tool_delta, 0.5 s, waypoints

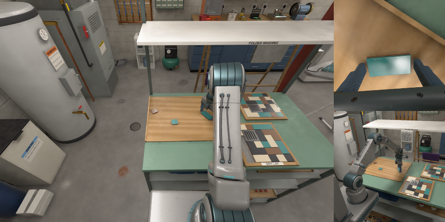R 264 691 633, 0 100 0, 58 0 -81, 88. Base. Camera 717, 0 72 69, 100 0 0

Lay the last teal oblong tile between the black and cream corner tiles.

R500500499500500500480 B500500500
